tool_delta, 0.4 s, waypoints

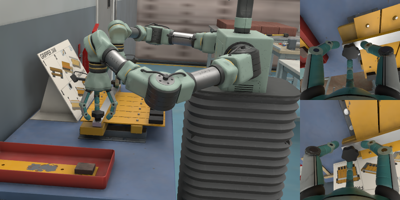R -133 417 1565, 1 100 1, -79 1 -61, 63, tips 0 -40 146, 34 20 146, -35 19 146. L -157 413 1129, 1 100 1, -21 0 98, 61, tips 0 38 147, 33 -19 147, -34 -20 147. Base. Camera 516, 2 30 95, 100 -5 0

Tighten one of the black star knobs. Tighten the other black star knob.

R495500471499500503499t500499500i500500500m500500500 L501499474500501501501t500501500i501500500m500500500 B500500500
